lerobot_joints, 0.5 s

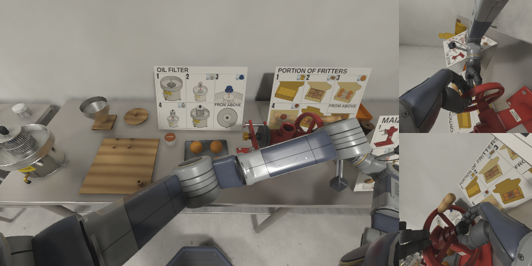R joints 70 47 -43 36 122 -90 -16, 502 -429 987, 16 99 0, 99 -16 4, 26, tips 15 24 124, 24 66 126, 6 65 125, -10 40 63, -21 39 57. L joints -50 70 -41 46 11 -59 -22, 442 -393 1055, 68 -1 -73, 1 100 0, 12, tips 15 -33 124, 23 -60 125, 7 -60 124, -10 -43 56, -22 -42 51. Torso joints 621. Base. Head 0 50. Camera 111 -4 1477, 64 0 -77, 0 -100 0
{"right_j1.pos": 69.5, "right_j2.pos": 46.7, "right_j3.pos": -42.7, "right_j4.pos": 36.1, "right_j5.pos": 122.2, "right_j6.pos": -89.6, "right_j7.pos": -15.6, "right_grip.pos": 27, "right_thumb_x.pos": 15.1, "right_thumb_y.pos": 24.4, "right_thumb_z.pos": 124.2, "right_index_x.pos": 23.7, "right_index_y.pos": 66.1, "right_index_z.pos": 125.6, "right_middle_x.pos": 6.0, "right_middle_y.pos": 64.6, "right_middle_z.pos": 124.9, "right_ring_x.pos": -10.0, "right_ring_y.pos": 40.1, "right_ring_z.pos": 63.4, "right_little_x.pos": -21.1, "right_little_y.pos": 39.1, "right_little_z.pos": 57.3, "left_j1.pos": -49.7, "left_j2.pos": 70.0, "left_j3.pos": -41.2, "left_j4.pos": 45.7, "left_j5.pos": 11.1, "left_j6.pos": -58.7, "left_j7.pos": -21.9, "left_grip.pos": 13, "left_thumb_x.pos": 15.3, "left_thumb_y.pos": -33.1, "left_thumb_z.pos": 123.9, "left_index_x.pos": 23.1, "left_index_y.pos": -60.1, "left_index_z.pos": 125.3, "left_middle_x.pos": 7.3, "left_middle_y.pos": -60.4, "left_middle_z.pos": 124.5, "left_ring_x.pos": -9.8, "left_ring_y.pos": -42.9, "left_ring_z.pos": 56.0, "left_little_x.pos": -21.8, "left_little_y.pos": -41.6, "left_little_z.pos": 50.9, "t1.pos": 620.6, "forward.pos": 0.0, "left.pos": 0.0, "turn_left.pos": 0.0, "pan.pos": 0.1, "tilt.pos": 49.9}

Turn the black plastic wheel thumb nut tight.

{"right_j1.pos": 75.8, "right_j2.pos": 52.0, "right_j3.pos": -54.0, "right_j4.pos": 48.2, "right_j5.pos": 111.3, "right_j6.pos": -85.0, "right_j7.pos": 17.3, "right_grip.pos": 10, "right_thumb_x.pos": 17.8, "right_thumb_y.pos": 55.7, "right_thumb_z.pos": 113.2, "right_index_x.pos": 21.5, "right_index_y.pos": 49.0, "right_index_z.pos": 120.1, "right_middle_x.pos": 5.2, "right_middle_y.pos": 50.2, "right_middle_z.pos": 119.1, "right_ring_x.pos": -9.8, "right_ring_y.pos": 40.1, "right_ring_z.pos": 58.7, "right_little_x.pos": -20.9, "right_little_y.pos": 39.7, "right_little_z.pos": 53.7, "left_j1.pos": -49.7, "left_j2.pos": 70.0, "left_j3.pos": -41.2, "left_j4.pos": 46.1, "left_j5.pos": 11.1, "left_j6.pos": -58.9, "left_j7.pos": -21.8, "left_grip.pos": 0, "left_thumb_x.pos": 18.3, "left_thumb_y.pos": -60.1, "left_thumb_z.pos": 112.9, "left_index_x.pos": 20.3, "left_index_y.pos": -42.7, "left_index_z.pos": 118.2, "left_middle_x.pos": 5.8, "left_middle_y.pos": -46.9, "left_middle_z.pos": 117.9, "left_ring_x.pos": -10.0, "left_ring_y.pos": -42.7, "left_ring_z.pos": 55.9, "left_little_x.pos": -21.1, "left_little_y.pos": -40.8, "left_little_z.pos": 51.6, "t1.pos": 620.6, "forward.pos": 0.0, "left.pos": 0.0, "turn_left.pos": 0.0, "pan.pos": 0.1, "tilt.pos": 49.9}
